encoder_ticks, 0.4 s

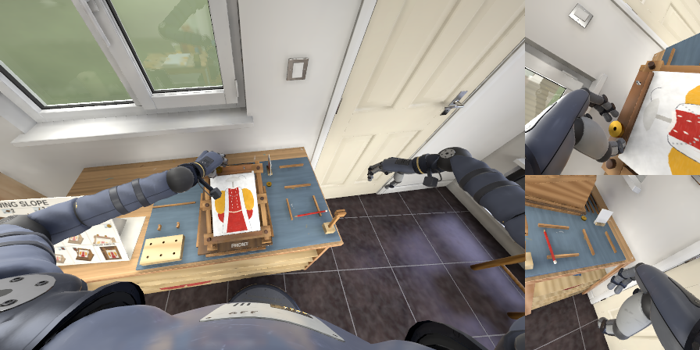R joints 53 58 -61 62 109 -59 -66, 582 -415 987, 0 0 -100, 59 81 0, 49, tips 15 15 124, 23 79 126, 6 79 125, -10 40 67, -21 39 60. L joints 35 59 -60 117 8 -46 46, 548 227 1024, 41 10 -91, -84 42 -33, 36, tips 15 -21 124, 24 -72 125, 7 -72 125, -10 -40 66, -21 -39 60. Torso joints 854. Base. Head 6 52. Camera 125 8 1558, 61 6 -79, 11 -99 0
2656,2707,1350,2757,3291,1379,1301,49,15,15,124,23,79,126,6,79,125,-10,40,67,-21,39,60,2451,2719,1362,3384,2142,1519,2574,36,15,-21,124,24,-72,125,7,-72,125,-10,-40,66,-21,-39,60,854,0,0,2048,2117,2641

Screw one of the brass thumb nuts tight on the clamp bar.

2656,2706,1350,2754,3291,1378,1299,49,15,15,124,23,79,126,6,79,125,-10,40,67,-21,39,60,2319,2490,1494,3380,1866,1094,2959,36,15,-21,124,24,-72,125,7,-72,125,-10,-40,66,-21,-39,60,854,0,0,2048,2117,2640
